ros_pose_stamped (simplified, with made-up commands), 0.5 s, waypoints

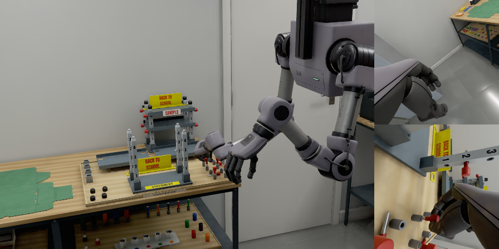R 336 -473 913, -47 -47 -75, 71 -71 0, 11, tips 15 34 124, 22 62 125, 5 59 126, -11 40 64, -27 38 57. L 480 310 1185, 0 0 -100, -100 0 0, 38, tips 15 -21 124, 23 -73 125, 5 -73 125, -13 -74 122, -34 -74 109. Base. Camera 947 1412 1738, -25 -92 -31, -96 28 -4
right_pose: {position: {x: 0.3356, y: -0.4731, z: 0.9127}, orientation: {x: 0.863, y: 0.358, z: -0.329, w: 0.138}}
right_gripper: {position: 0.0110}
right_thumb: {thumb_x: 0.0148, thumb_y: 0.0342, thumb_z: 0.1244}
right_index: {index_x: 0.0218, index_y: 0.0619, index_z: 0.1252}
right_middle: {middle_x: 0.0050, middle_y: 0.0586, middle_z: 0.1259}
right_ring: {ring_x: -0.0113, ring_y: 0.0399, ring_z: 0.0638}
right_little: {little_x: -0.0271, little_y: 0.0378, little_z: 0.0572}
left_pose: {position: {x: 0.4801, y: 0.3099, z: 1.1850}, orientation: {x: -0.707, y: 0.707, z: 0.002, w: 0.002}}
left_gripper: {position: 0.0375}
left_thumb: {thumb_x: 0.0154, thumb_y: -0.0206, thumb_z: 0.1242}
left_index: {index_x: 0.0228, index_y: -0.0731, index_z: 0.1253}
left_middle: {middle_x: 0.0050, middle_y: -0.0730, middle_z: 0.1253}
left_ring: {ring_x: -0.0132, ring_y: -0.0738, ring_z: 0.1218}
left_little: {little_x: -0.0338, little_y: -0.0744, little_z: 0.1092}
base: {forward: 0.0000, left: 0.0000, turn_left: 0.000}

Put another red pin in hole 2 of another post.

right_pose: {position: {x: 0.3359, y: -0.4639, z: 0.9605}, orientation: {x: 0.878, y: 0.347, z: -0.302, w: 0.132}}
right_gripper: {position: 0.0000}
right_thumb: {thumb_x: 0.0158, thumb_y: 0.0458, thumb_z: 0.1207}
right_index: {index_x: 0.0218, index_y: 0.0560, index_z: 0.1231}
right_middle: {middle_x: 0.0050, middle_y: 0.0519, middle_z: 0.1232}
right_ring: {ring_x: -0.0114, ring_y: 0.0404, ring_z: 0.0581}
right_little: {little_x: -0.0271, little_y: 0.0383, little_z: 0.0535}
left_pose: {position: {x: 0.4802, y: 0.3098, z: 1.1850}, orientation: {x: -0.707, y: 0.707, z: 0.002, w: 0.002}}
left_gripper: {position: 0.0377}
left_thumb: {thumb_x: 0.0154, thumb_y: -0.0200, thumb_z: 0.1244}
left_index: {index_x: 0.0228, index_y: -0.0730, index_z: 0.1254}
left_middle: {middle_x: 0.0050, middle_y: -0.0731, middle_z: 0.1253}
left_ring: {ring_x: -0.0136, ring_y: -0.0741, ring_z: 0.1217}
left_little: {little_x: -0.0338, little_y: -0.0742, little_z: 0.1092}
